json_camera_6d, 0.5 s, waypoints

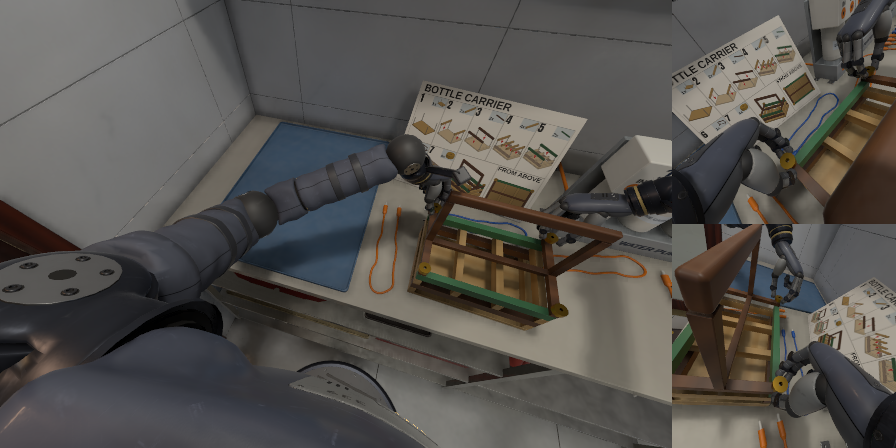R 503 28 598, -17 72 67, -76 -53 38, 20, tips 15 29 125, 24 64 126, 7 64 126, -10 40 66, -21 39 60. L 250 -46 648, 20 71 68, -70 59 -41, 21, tips 15 -27 124, 24 -63 126, 7 -63 126, -10 -40 66, -21 -39 59. Base. Head 25 55. Camera 644, 0 -57 -82
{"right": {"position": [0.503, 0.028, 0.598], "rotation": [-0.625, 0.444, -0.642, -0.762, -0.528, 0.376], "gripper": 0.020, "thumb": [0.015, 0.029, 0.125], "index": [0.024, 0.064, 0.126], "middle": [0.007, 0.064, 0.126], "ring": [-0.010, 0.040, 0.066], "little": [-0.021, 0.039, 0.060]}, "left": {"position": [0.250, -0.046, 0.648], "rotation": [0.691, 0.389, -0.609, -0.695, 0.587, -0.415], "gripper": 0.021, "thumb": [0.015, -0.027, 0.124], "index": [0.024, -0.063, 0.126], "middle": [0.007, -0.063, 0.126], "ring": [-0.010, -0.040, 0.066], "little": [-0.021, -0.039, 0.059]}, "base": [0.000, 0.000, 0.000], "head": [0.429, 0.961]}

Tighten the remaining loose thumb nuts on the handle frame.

{"right": {"position": [0.503, 0.030, 0.597], "rotation": [-0.836, 0.236, -0.495, -0.497, -0.709, 0.501], "gripper": 0.004, "thumb": [0.016, 0.039, 0.122], "index": [0.023, 0.057, 0.124], "middle": [0.006, 0.060, 0.124], "ring": [-0.010, 0.040, 0.061], "little": [-0.020, 0.039, 0.056]}, "left": {"position": [0.251, -0.046, 0.649], "rotation": [0.427, 0.547, -0.720, -0.896, 0.362, -0.257], "gripper": 0.004, "thumb": [0.016, -0.039, 0.121], "index": [0.023, -0.056, 0.124], "middle": [0.006, -0.058, 0.123], "ring": [-0.010, -0.040, 0.061], "little": [-0.020, -0.040, 0.055]}, "base": [0.000, 0.000, 0.000], "head": [0.431, 0.959]}
